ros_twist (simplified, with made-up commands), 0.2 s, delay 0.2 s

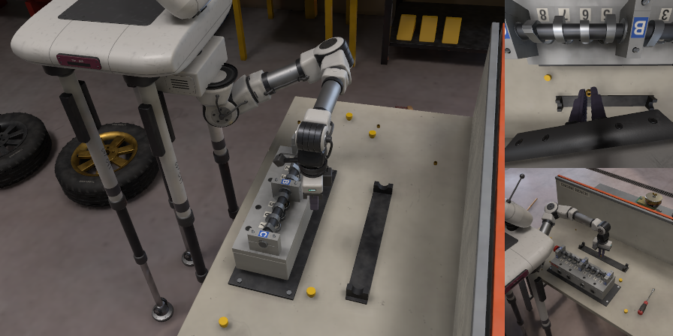R 592 -244 1012, 0 1 -100, -23 97 1, 9. Base. Camera 855 -1120 1997, -32 66 -68, 93 34 -11

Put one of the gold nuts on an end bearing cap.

twist: {linear: {x: -0.114, y: -0.196, z: 0.057}, angular: {x: 0.02, y: -0.01, z: 0.44}}
gripper: {position: 0.000}
cmd_vel: {linear: {x: 0.000, y: 0.000}, angular: {z: 0.00}}
